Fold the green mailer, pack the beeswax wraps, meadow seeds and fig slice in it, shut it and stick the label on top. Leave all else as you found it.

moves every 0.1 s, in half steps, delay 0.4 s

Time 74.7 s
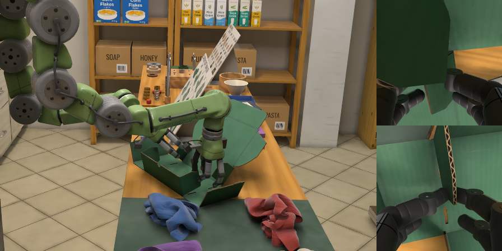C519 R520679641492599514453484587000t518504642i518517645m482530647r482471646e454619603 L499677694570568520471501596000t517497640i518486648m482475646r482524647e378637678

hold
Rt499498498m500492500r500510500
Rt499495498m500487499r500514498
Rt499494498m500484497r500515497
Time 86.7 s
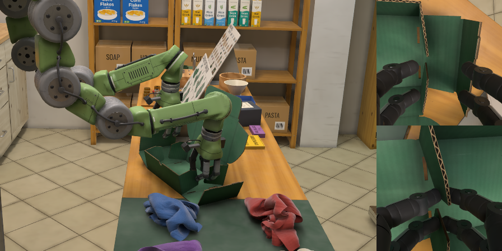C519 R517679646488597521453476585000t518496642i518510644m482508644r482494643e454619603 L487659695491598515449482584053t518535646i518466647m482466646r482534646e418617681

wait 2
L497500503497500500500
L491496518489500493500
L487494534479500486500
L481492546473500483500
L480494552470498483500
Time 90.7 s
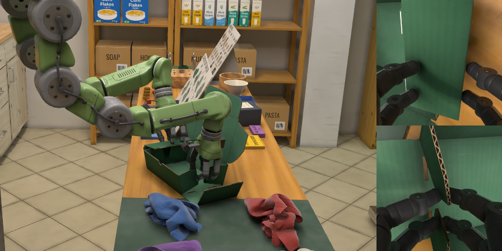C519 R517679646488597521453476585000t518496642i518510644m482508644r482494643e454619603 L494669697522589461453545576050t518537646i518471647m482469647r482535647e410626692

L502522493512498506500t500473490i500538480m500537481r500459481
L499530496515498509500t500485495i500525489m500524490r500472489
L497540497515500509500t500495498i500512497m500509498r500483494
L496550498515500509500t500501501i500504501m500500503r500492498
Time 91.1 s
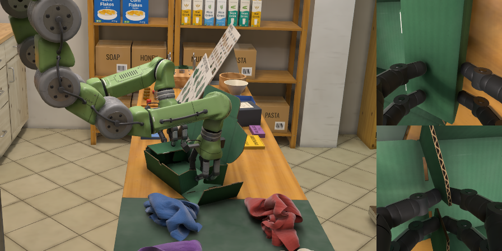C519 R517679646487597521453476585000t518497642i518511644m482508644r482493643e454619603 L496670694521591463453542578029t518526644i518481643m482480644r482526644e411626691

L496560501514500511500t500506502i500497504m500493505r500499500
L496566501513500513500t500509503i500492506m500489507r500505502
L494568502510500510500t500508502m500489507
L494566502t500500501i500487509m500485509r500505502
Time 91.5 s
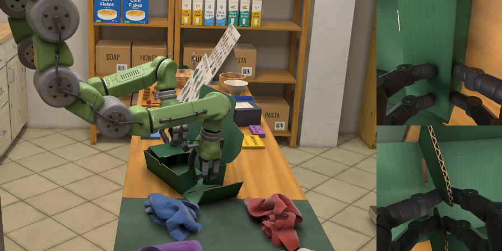C519 R516679646487597521454476585000t517497641i518512644m482507644r482492644e454619604 L496670693519594471451535580018t519521643i518487639m482489639r482520644e412625689

R507504505498500501500 L508506504498500501500i500485511m500483511
L508504504i500482512m500480512
Li500485508m500484507
Lm500499500
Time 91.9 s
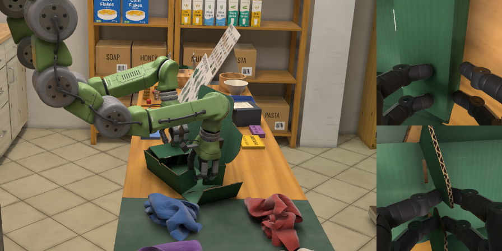C519 R516679646488597521454476585000t517497641i518512644m482507644r482492644e454619604 L496671693517596476451530582029t519529646i518485638m482486638r482524645e414624688

Li500498501m500505498
Li500502499m500507497
Li500505498m500505498r500499501
Lt500499500i500507496m500504498
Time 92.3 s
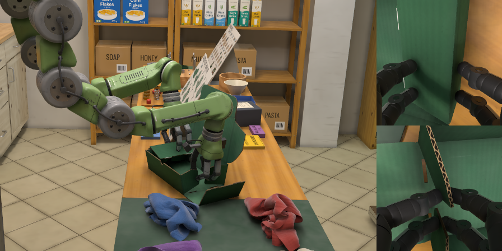C519 R518680647487597520454476585000t518497641i518511644m482507643r482493643e454619604 L498672694516595474451530582045t519527646i518466650m482466650r482527646e414624689

Li500506497m500504499r500498500
Lt500498500i500504498
Li500503499r500497499
hold
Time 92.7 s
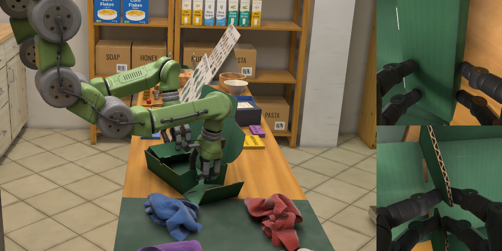C519 R517679646487597520454476585000t518497642i518511644m482507643r482493643e454619604 L497672693517595475451530582044t519527647i518468649m482472647r482528647e414624688

L496496501493500498500i500501500
L490490503485500494500t499498500i500501500
L487486506480500491500
L485486507480500491500t500498500m500501500
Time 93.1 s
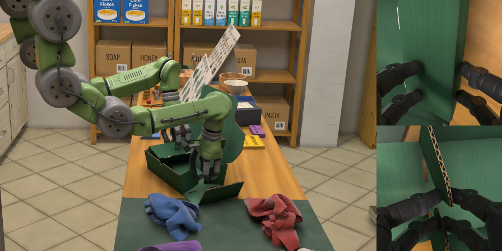C519 R517679646487597520454476585000t518497642i518511644m482507643r482493643e454619604 L497672693517595475451530582039t519527647i518473647m482474646r482527647e414624688

L488490504485502494500
Lt500499499r500499500
L499500498497500500500r500501500
Lm500499500
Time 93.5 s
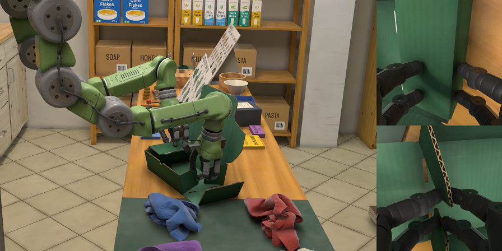C519 R517679646487597520454476585000t518497642i518511644m482507643r482493643e454619604 L496669694521591465452541578037t518526647i518474646m482475646r482526647e412625690

hold
Lt501500500m500499501
L499506498506500501500m500499501
L502514496511498501500
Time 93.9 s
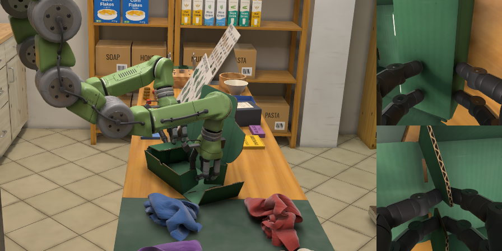C519 R517679646487597520454476585000t518497642i518511644m482507643r482493643e454619604 L495669694522589460454546576036t518526646i518474646m482475646r482526646e410626691

L502522493514498504500
L501524494516498507500t500501500
L500522497515500509500
L500522497512500508500
L499516498508500504500
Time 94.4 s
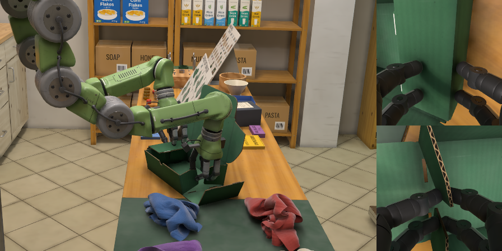C519 R517679646487597520454476585000t518497642i518511644m482507643r482493643e454619604 L495670694522591465453541578036t519526646i518474646m482474647r482527647e410626690

L497508500504500502500
hold
L498504501
Li500499500r500499500
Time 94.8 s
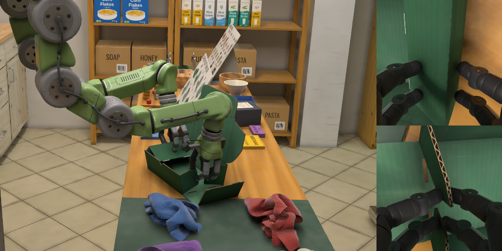C519 R517679646487597520454476585000t518497642i518511644m482507643r482493643e454619604 L496675693517595473451532581037t519527646i518474646m482474647r482527647e412626688

L498512501504500502500t500496500r500495500
L500522500509500505500
R496508498 L500526503508498506500t500496500r500495500
R497514500 L497528505t500499500i500503500m500505499r500497499
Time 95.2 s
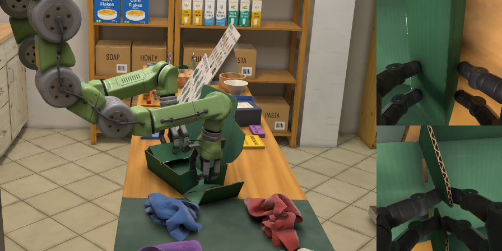C519 R517679646487597520454476585000t518497642i518511644m482507643r482493643e454619604 L496675693517595474451531581038t519527646i518473646m482473647r482527647e412626688

R497518500 L492528506t500495498i500510498m500512497r500491497
R497522500 L492530509503500503500
R497524500 L490530510m500513498r500493498
R499524498 L490530510i500512499
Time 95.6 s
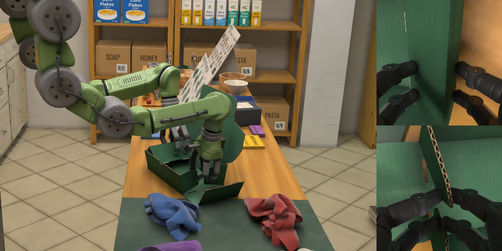C519 R517680646488597520454476585000t518497641i518511644m482507643r482493643e454619604 L496677694515596478450527582039t519523646i518469646m482469647r482523647e413625688

L490530510
L489530512
L489530512
L489530512
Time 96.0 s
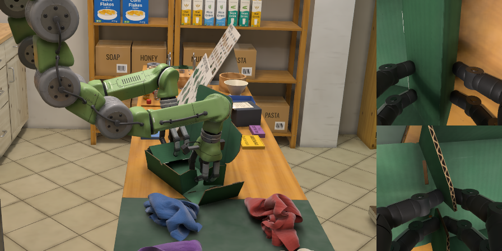C519 R517681646488597521454476585000t518499640i518512644m482508643r482494642e455619604 L496678694516596477450528582038t519521645i518467646m482467646r482520645e413625688

L489530512
hold
hold
R500512503 L497518500
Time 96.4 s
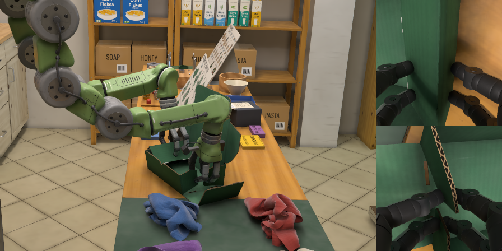C519 R517681646487597521454476585000t518499640i518512644m482508644r482494642e455619604 L496678695517596477451528582039t519519645i518465646m482465646r482518645e412626688

R500508503 L501508492
R500506503 L499504496t500508502i500509501m500509500r500510502
R500502500500500500500 L495502504t499508502i500509500m500508500r500509501
R500502500 L490502510501500502500i500509500m500508500r500508501
R497500500 L487500513497500500500t500501501m500509500r500502501
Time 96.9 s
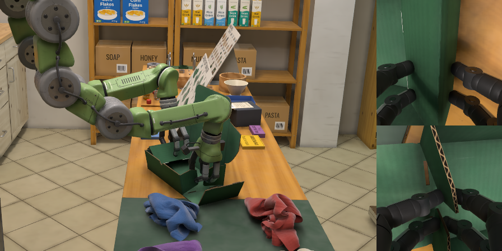C519 R517681646487597521454476585000t518499640i518512644m482508644r482494642e455619604 L496678694516596477450528582037t519520645i518467646m482467646r482519645e412625688

L487494513492500496500t500499500i500509499m500509499r500499500
R494498499 L490484510488500494500
L494476505485500491500t500498499
R497496500 L497472503484500493500r500498499
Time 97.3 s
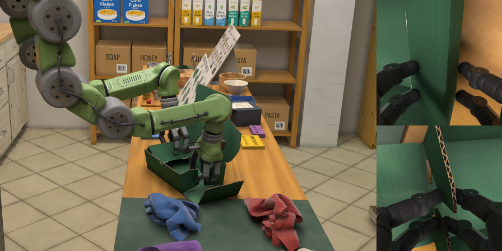C519 R518681646487597521454476585000t518498641i518512645m482508643r482494642e454620604 L495677695515596477450528582040t518528647i518472647m482472647r482529647e412626688

L499474498484502493500t500498499m500502499
L500482497i500501500m500501500r500497500
Lt500498500i500497501m500499500
Li500496500
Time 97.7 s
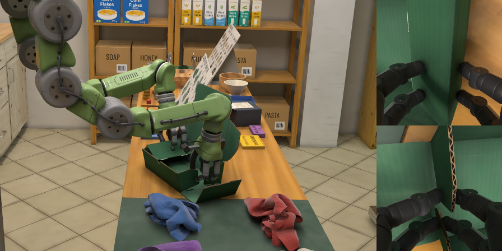C519 R517680646487597521454476585000t518497642i518511645m482508644r482494642e454620604 L494673696519593469451537579035t518528647i518477646m482477646r482528647e410626690

L497498500t500498500i500496500m500498500
hold
Lm500498500r500498499
L499500498
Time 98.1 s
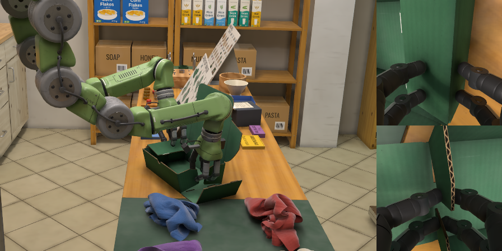C519 R517680646487597520454476585000t518497642i518511645m482508644r482494642e454619604 L495670696521591463453542577034t518527647i518477647m482477646r482527647e410626691

Lm500498500
R497504500498500501500 L498496504494500499500t501499499
R497508500498500504500 L498494507492502499500
R497510503498500504500 L496494508
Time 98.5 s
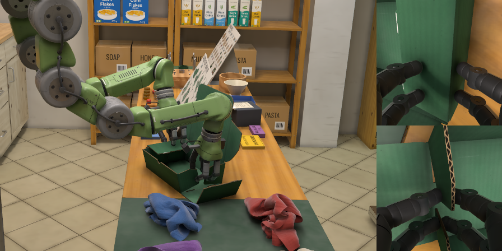C519 R517680646487597520454476585000t518497642i518511645m482508644r482494642e454619604 L495670696521591463453542577037t518526647i518474647m482475646r482526646e410626691

R497514503498500504500 L498496504497500500500t500501500r500501500
R497516503497500503500 L498496501t499501501m500500501
R497516500497500503500
R499518498498500504500
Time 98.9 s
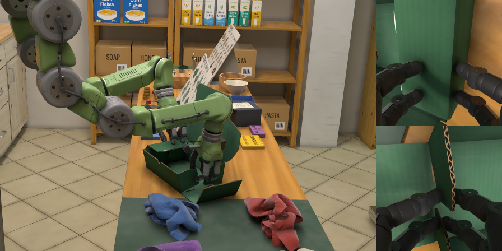C519 R517680646486597520454476585000t518497641i518511645m482508644r482494642e455619604 L494669697521589460454545576036t519525646i518474647m482473646r482526646e411625692

R499518498498500504500
hold
hold
hold
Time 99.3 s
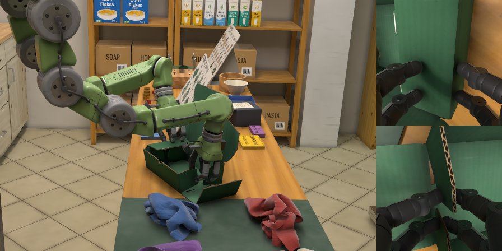C519 R517681647484597519454476586000t518498641i518512644m482508643r482495642e456618605 L494669697522589459453546576037t518527647i518474647m482473647r482527646e411625693

hold
Lm500500499
hold
hold
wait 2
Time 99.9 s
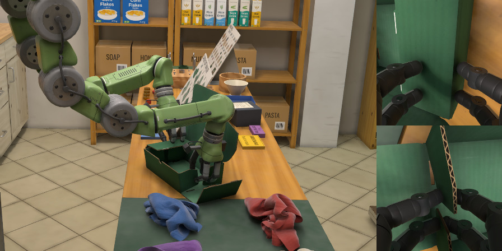C519 R517682647483597518455476586000t518498641i518512644m482508644r482495642e457618605 L494669697522589459453546576037t518527647i518474647m482473647r482527646e411625693

L502502499m500501500
L504502499
hold
L502500499
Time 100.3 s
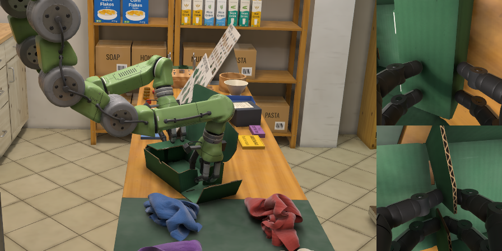C519 R517682647483597518455476586000t518498641i518512644m482508644r482495642e457618605 L494669697522589459453546576037t518527647i518474647m482473646r482527646e411625693

Lt501500499
hold
L500508497506500501500
L502516496510500502500m500501501
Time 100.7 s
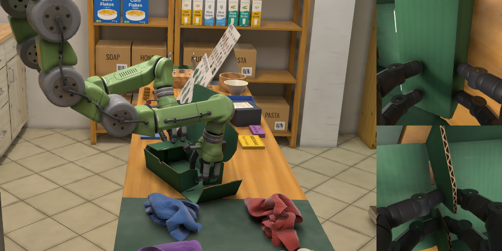C519 R517682647483597518455476586000t518498641i518512644m482508644r482495642e457618605 L494669697522589459453546576037t518527647i518474647m482473646r482527646e411625693

L502522493514498504500t499500501
L503522495515498506500
L502524496516498507500
L502524496513500507500
L502524496512500508500
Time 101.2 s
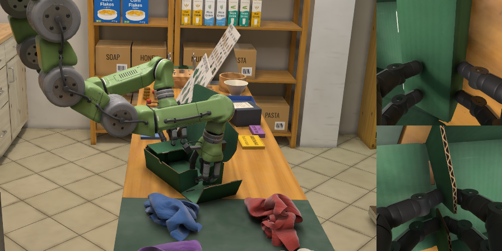C519 R517682647483597518455476586000t518498641i518512644m482508644r482495642e457618605 L495671697521591463453542578037t519527646i518474647m482474647r482527646e411625692

L500522497512500508500
L499516498509500505500
L499508498
L500504500m500500499
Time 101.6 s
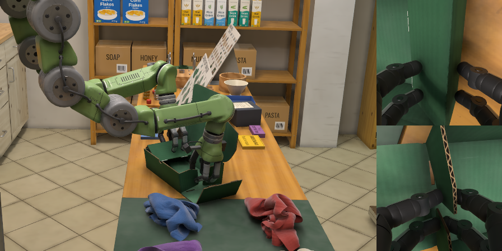C519 R517682647483597518455476586000t518498641i518512644m482508644r482495642e457618605 L495676696516595474450530581038t518527647i518473646m482474647r482527646e412625689

hold
Lt500497499m500501499r500499500
L498506501t500494499m500501500r500496500
L497512503t500495500m500499500
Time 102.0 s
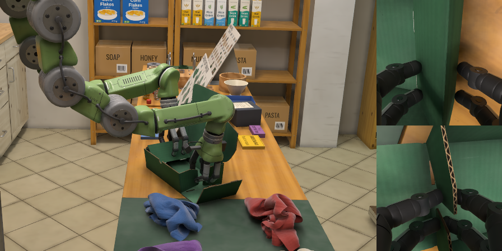C519 R517682647483597518455476586000t518498641i518512644m482508644r482495642e457618605 L495678696514597478450526582038t518527647i518473646m482473647r482527646e413625688

L497514505t500501500r500496500
L497514505r500496500
L495512507i500501500r500496500
L494512508i500501500m500500501r500496500
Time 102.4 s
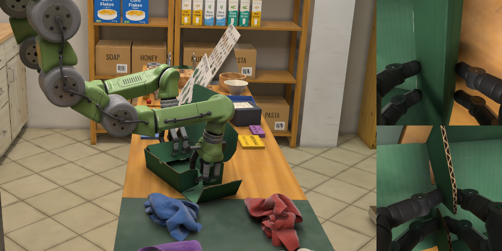C519 R517682647483597518455476586000t518498641i518512644m482508644r482495642e457618605 L495679696514597478450526582035t518523646i518473647m482473646r482525646e413625688

L494510508i500501500r500496500
L494510508i500501500m500501500r500496500
L494510508i500501500m500501499r500496500
Li500501500m500501499r500496500
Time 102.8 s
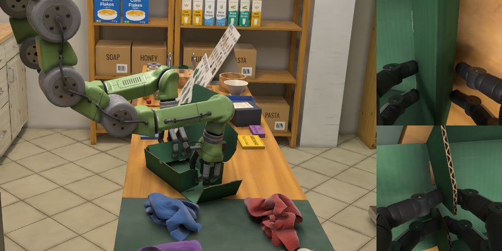C519 R517682647483597518455476586000t518498641i518512644m482508644r482495642e457618605 L495681697514596478450527582040t518525646i518469647m482469647r482520646e412626689

L494508505i500501500m500501500r500496500
L495508504i500501500m500501500r500496500
Li500501500m500501500r500496500
Li500501500m500501500r500495500
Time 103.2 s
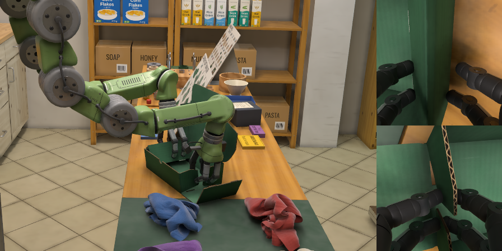C519 R517682647483597518455476586000t518498641i518512644m482508644r482495642e457618605 L494681698514596477450527582044t518525646i518465647m482465647r482516646e412626689

Lt500491497i500516497m500516497r500487494
Lt500478492i500534491m500534491r500472484
Lt500470486i500549480m500549480r500461471
Lt500479489r500461472
Lt500486492
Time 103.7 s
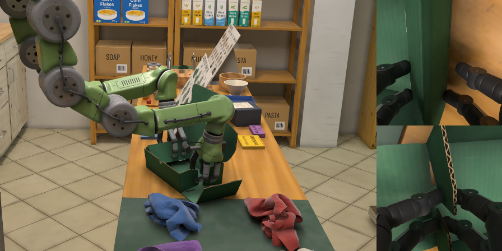C519 R517682647483597518455476586000t518498641i518512644m482508644r482495642e457618605 L494681699514596478450527582048t518525646i518462647m482462647r482512647e412626689

hold
L498502501
L504502499500504500500
L509502498
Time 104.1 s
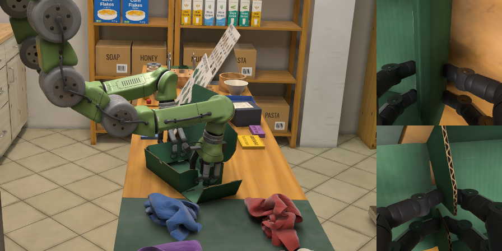C519 R517682647483597518455476586000t518498641i518512644m482508644r482495642e457618605 L494682698514597478449526582024t518509641i518469646m482469646r482509645e412626689

L507504499
hold
L502506499
hold
hold
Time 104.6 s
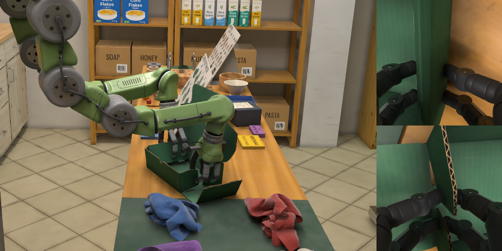C519 R517682647483597518455476586000t518498641i518512644m482508644r482495642e457618605 L494682699514597478450526583023t518509641i518470646m482470646r482509645e413625689

hold
hold
hold
hold
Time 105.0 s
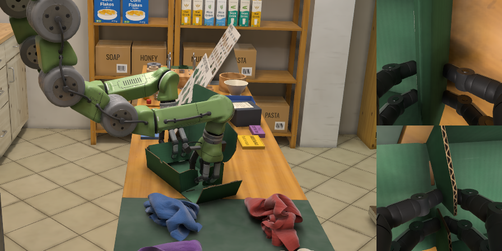C519 R517682647483597518455476586000t518498641i518512644m482508644r482495642e457618605 L495682699514597478450526583023t518509641i518470646m482470646r482509645e413625689

R497508497 L503504497
R497504497
R499502498 L502502496
R499500498 L500500497
R496498498
L499502498
hold
Lt500486493i500540481m500541481r500463474
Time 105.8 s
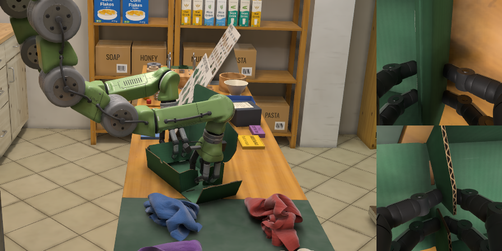C519 R517682647483597518455476586000t518497641i518511644m482508644r482495642e457618605 L495682699513597478450525583023t518509641i518471646m482470646r482509645e413625689

hold
R499500498 Lr500462473
hold
hold
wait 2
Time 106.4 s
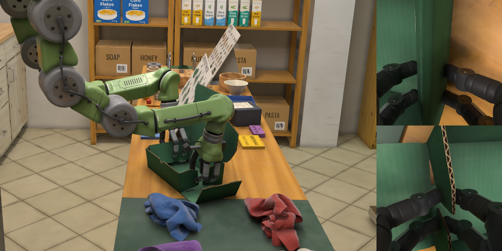C519 R517682647483597518455476586000t518497642i518511645m482508644r482495642e456618605 L495682699513597478450525583023t518509641i518471646m482470646r482509645e413625689

hold
R497500500
R494500499
hold
R497500500
hold
Li500515498m500516497
Li500508502m500508502
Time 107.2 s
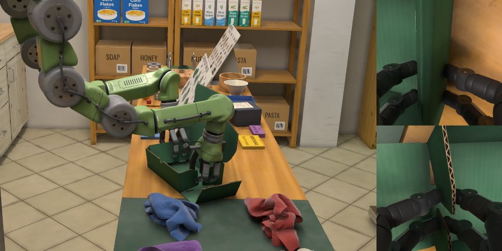C519 R517682647483597518455476586000t518497642i518511645m482508644r482495642e456618605 L495682699513597478450525583023t518509641i518471646m482470646r482509645e413625689

Lr500463474
L499500498500502500500t501491495i500515500m500515500r500468477
L497502497t500495498i500516500m500517500r500472479
Lt500497498i500515500m500516500
Li500514500m500515500r500473480
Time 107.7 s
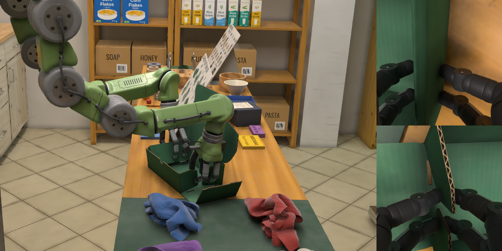C519 R517682647483597518455476586000t518497642i518511645m482508644r482494642e456618605 L495682699514597478450526583024t518504639i518464648m482463648r482503643e413625689

hold
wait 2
Lt500511507i500521494m500520494r500489494
Lt500501503i500539486m500539486r500486493
Lt500488495i500553475m500552476r500472481
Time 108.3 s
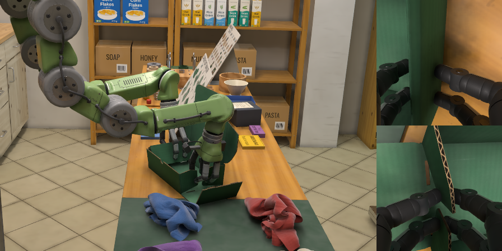C519 R517682647483597518455476586000t518496642i518511645m482508644r482494642e456618605 L495682699514596477451527583024t518501638i518462650m482461650r482500642e413625690

Lt500480488i500554471m500554472r500464474
Li500551473m500550474r500463473
Li500549473r500464474
hold
Lr500464474
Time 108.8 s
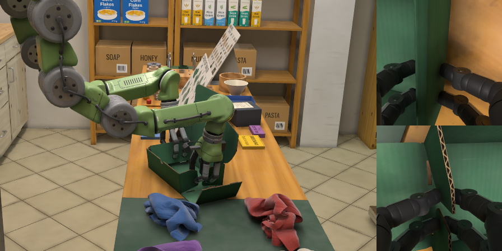C519 R517682646483597518455476586000t518497642i518511645m482508644r482495642e456618605 L495681698514597478451526583020t518506642i518470648m482469648r482505643e413625689

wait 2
Rt500502499i500494498m500492497r500506498 L499504498
Rt501500500i500499500m500499500r500501500 L500504497
Rt500499500i500501500m500501500r500499500 L502504496498504501500
Rt500498500i500502500m500501500r500498500 L503506495
R499498498t500498500i500502499m500501499r500498500 L503506495497504500500
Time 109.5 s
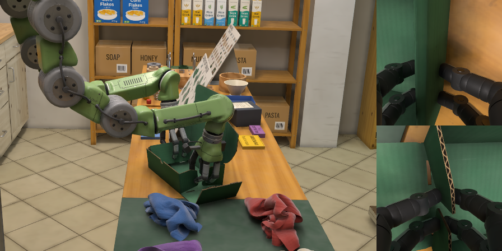C519 R517682646483597518455476586000t518497642i518511645m482509644r482494642e456618605 L495682698514597479451525583019t518505642i518471648m482470648r482504643e413625689

R499496498t500498500i500503499m500502499r500497500 L502506493497504500500
R500494500t500488502i500509501m500510501r500488502 L502506493
R498490501t500481503i500516502m500517502r500480503 L502506493498504501500
R494472499500500497500t500477503i500520502m500521502r500477503
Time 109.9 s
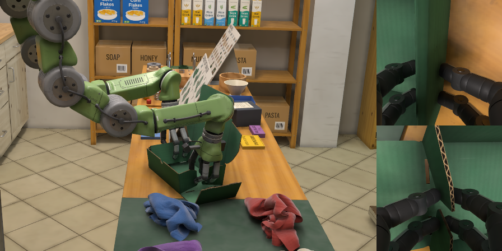C519 R516682647483597518454476586002t518494642i518513645m482511645r482493642e456618605 L496682698513597479451525584019t518505642i518471648m482470648r482504643e414625689

R489452496501500494500t500478502i500521501m500521501r500478502
R487440497499500493500t500479501i500520500m500520501r500479501
R486440499501500494500t500481501i500519500m500520501r500480501
R486440501501500494500t500482500i500519500m500519500r500481500
